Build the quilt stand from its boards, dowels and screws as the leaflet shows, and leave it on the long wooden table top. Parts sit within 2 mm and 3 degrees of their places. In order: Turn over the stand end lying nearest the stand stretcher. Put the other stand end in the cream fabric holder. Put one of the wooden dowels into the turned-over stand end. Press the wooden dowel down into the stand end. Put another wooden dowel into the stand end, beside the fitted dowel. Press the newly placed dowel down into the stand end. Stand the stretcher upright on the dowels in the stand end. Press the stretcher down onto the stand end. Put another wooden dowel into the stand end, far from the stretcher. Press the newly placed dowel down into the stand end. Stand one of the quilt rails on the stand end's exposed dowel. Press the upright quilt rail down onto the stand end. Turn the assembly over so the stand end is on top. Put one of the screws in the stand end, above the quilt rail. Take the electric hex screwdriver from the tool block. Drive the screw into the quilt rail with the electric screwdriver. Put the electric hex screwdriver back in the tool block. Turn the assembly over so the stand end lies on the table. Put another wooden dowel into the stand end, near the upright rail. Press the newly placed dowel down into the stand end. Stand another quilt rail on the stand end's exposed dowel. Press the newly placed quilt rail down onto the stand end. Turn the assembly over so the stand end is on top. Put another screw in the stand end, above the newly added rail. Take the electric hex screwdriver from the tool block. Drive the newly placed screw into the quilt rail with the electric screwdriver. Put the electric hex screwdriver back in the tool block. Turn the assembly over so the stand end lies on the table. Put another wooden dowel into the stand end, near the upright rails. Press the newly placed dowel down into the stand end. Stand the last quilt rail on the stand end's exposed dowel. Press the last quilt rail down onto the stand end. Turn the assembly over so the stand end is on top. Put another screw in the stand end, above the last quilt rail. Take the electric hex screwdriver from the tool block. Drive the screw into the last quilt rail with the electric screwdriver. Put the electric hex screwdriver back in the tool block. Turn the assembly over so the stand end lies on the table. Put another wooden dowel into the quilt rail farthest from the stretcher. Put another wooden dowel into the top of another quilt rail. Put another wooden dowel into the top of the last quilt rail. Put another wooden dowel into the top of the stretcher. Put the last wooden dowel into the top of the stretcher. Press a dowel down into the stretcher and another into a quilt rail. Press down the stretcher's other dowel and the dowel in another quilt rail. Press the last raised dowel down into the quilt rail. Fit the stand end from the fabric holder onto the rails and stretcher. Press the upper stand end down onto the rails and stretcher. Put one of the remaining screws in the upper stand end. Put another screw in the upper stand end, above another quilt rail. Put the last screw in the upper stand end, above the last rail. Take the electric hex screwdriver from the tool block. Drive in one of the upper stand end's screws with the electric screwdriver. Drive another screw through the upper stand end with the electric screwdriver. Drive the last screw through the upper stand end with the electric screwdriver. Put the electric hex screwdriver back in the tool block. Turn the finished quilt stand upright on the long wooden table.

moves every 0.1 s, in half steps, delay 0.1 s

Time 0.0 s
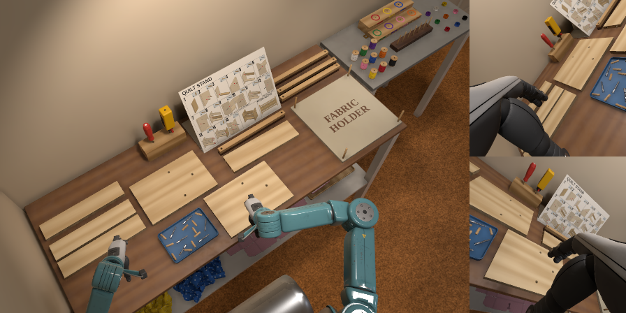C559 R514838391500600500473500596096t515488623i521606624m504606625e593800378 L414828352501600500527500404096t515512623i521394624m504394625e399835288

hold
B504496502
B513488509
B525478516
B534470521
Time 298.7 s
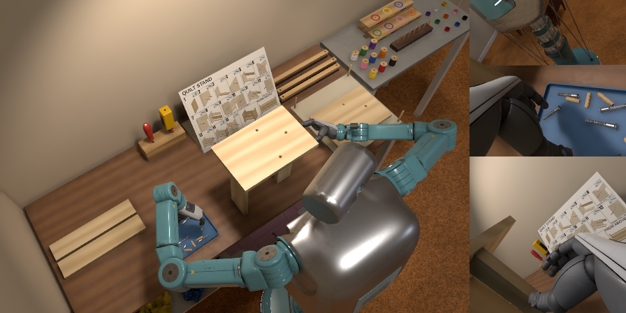C559 R561835472419500441442503581038t515520624i521573625m504573625e679814460 L456876404479598501402479503049t515497624i515410625m506456574e456824340

L502490502500492496500
L502478502501482492500
L504466504501472488500
L505458506501464486500
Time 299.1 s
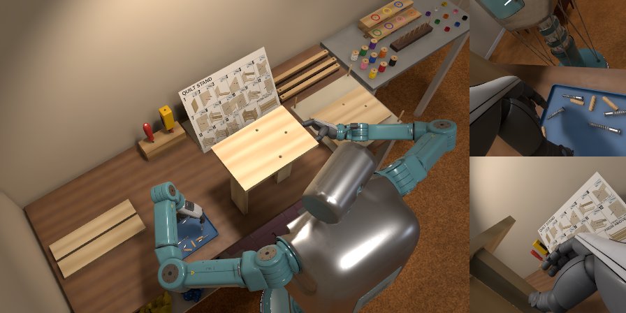C559 R561835472419500441442503581038t515520624i521573625m504573625e679814460 L457872404484599499402484491049t515497624i515410625m506456574e456823338

L505450506501456484500
L507446507502454482500
L507444507504452482500
L507444509504452482500
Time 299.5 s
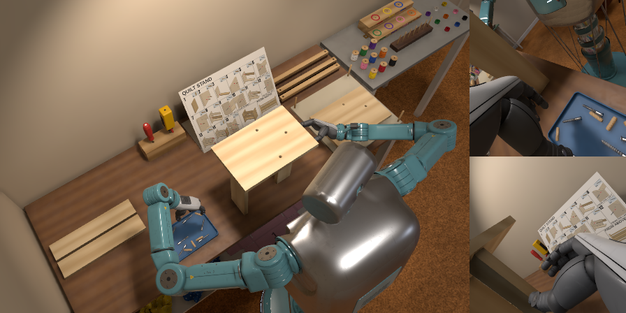C559 R561835472419500441442503581038t515520624i521573625m504573625e679814460 L459861406497600497409496460049t515497624i515410625m506456574e455820334

L507446507502452482500
L508446505502454482500
L506452504501460484500
L504462504501468486500
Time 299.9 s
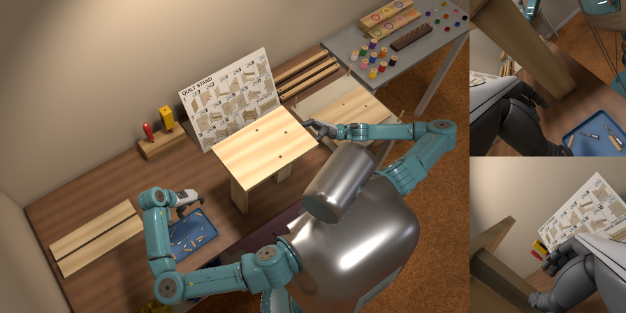C559 R561834472419500441442503581038t515520624i521573625m504573625e679814460 L461850407510600499427506432049t515497624i515410625m506456574e455816327

L504474504503476490500
L502484502503484494500
L502492500
L500498500500498498500
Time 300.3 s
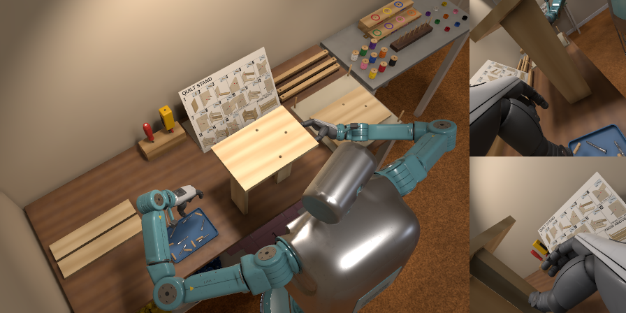C559 R561834472419500441442503581038t515520624i521573625m504573625e679814460 L461846408515599502436511424049t515497624i515410625m506456574e455815324

hold
hold
L500500500
B497498500
B488494500
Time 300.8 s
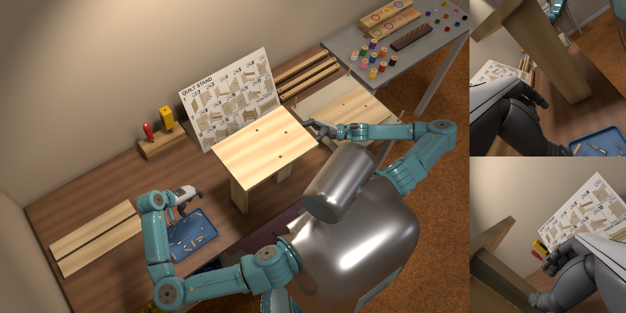C559 R561835472419500441442503581038t515520624i521573625m504573625e679814459 L462846408515599502436511424049t515497624i515410625m506456574e456815324

B474488501
B462482502
B453478502
B448475502
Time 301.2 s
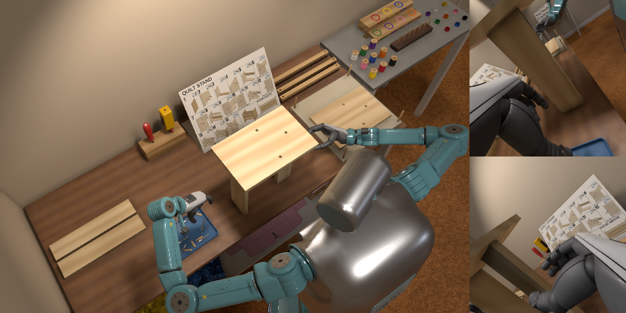C559 R575834463419500441441503581038t515520624i521573625m504573625e693814452 L476846399515599502437511423049t515497624i515410625m506456574e470815315

B447475502
B451476502
B458480501
B467485501
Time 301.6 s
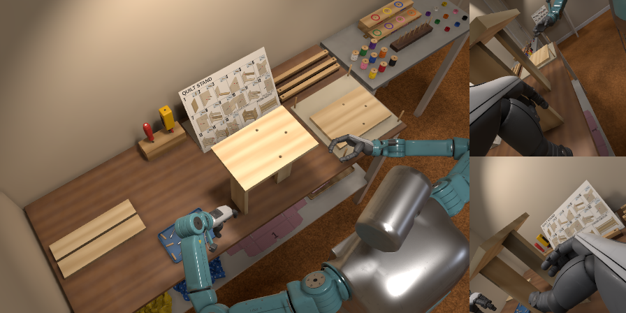C559 R598834450419500441441503581038t515520624i521573625m504573625e714814440 L499846385515599502437511423049t515497624i515410625m506456574e491815303

B480491501
B493496500
R496502504
hold
